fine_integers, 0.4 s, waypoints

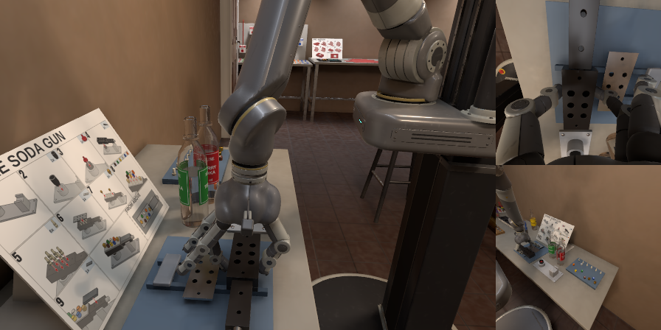R 383 386 44, 3 0 -100, 99 11 3, 49, tips 0 -37 175, 30 109 170, 0 35 177, -30 112 168. Base. Camera 298 879 451, 15 -91 -39, -98 -17 2
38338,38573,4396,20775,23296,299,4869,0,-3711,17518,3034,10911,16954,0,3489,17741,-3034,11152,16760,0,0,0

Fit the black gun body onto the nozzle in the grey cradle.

38315,38481,5916,20646,23435,270,3444,0,-501,16353,3034,10886,16959,0,-1327,15650,-3034,10014,17395,20,0,5
